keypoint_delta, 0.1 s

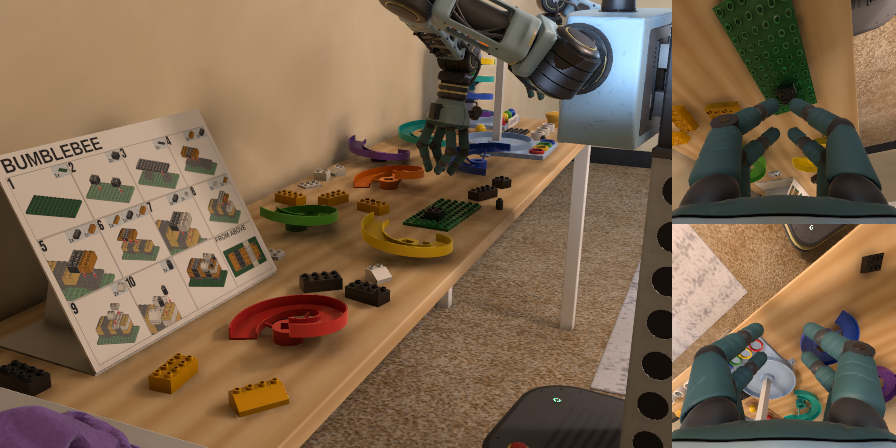R 513 296 2025, 0 100 0, -89 0 -45, 40, tips 19 -29 131, 19 28 131, -19 28 131, -19 -28 131. L 207 380 1600, -14 98 -11, 62 0 -78, 9, tips 19 13 131, 19 -12 131, -19 -12 131, -19 12 131. Base. Camera 492, 0 30 95, 100 0 0

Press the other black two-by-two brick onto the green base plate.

R502501503503501500495500496t500500500i500500500m500500500r500500500 L501500502503499497498499504t500500500i500500500m500499500r500500500 B500469506
